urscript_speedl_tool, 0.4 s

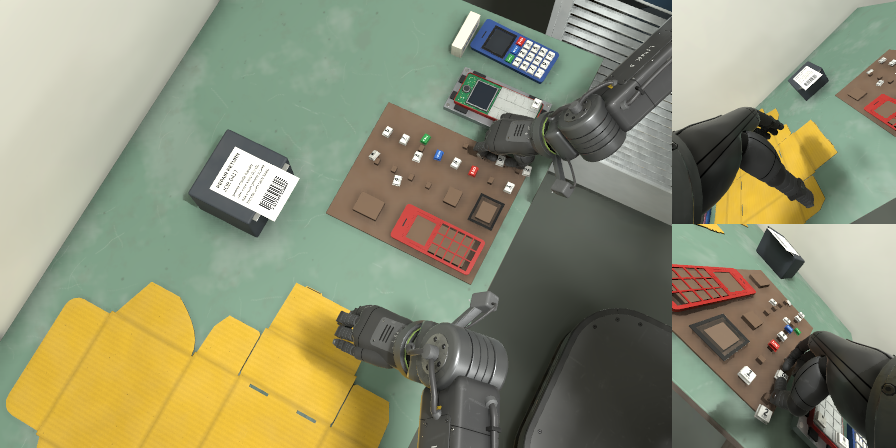R 145 1197 472, -4 100 1, -93 -4 36, 4, tips 14 27 90, 15 52 91, 6 36 62, -8 34 55, -18 33 50. L -30 999 168, 0 100 0, 88 0 -48, 81, tips 13 10 103, 18 -89 104, 3 -90 105, -11 -90 102, -24 -88 86. Camera 2010, -9 95 30, 100 9 0

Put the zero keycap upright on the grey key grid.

speedl(in_tool([0.000, 0.000, 0.000, 0.00, 0.00, 0.00]), a=5) # right
rq_move(254) # right
set_thumb([0.000, 0.010, 0.000]) # right
set_index([0.001, -0.012, -0.002]) # right
set_middle([0.000, 0.000, 0.000]) # right
set_ring([0.000, 0.000, 0.000]) # right
set_little([0.000, 0.000, 0.000]) # right
speedl(in_tool([0.000, 0.000, 0.000, 0.00, 0.00, 0.00]), a=5) # left
rq_move(0) # left
set_thumb([0.000, 0.000, 0.000]) # left
set_index([0.000, 0.000, 0.000]) # left
set_middle([0.000, 0.000, 0.000]) # left
set_ring([0.000, 0.000, 0.000]) # left
set_little([0.000, 0.000, 0.000]) # left
